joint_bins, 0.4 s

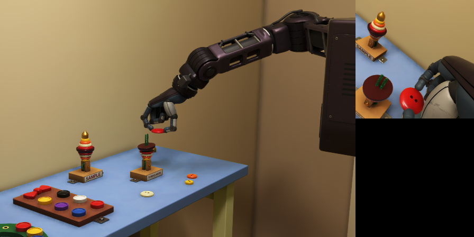R joints 98 43 -113 98 63 -44 69, 578 -116 100, -1 18 -98, 100 9 0, 18, tips 14 17 91, 14 59 92, 5 37 57, -9 35 50, -18 34 46. Torso joints 525. Camera -170 938 424, 54 -82 -22, -83 -55 2

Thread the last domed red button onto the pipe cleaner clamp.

130 108 131 126 128 122 140 44 128 128 128 128 128 128 128 128 128 128 128 128 128 128 128 130
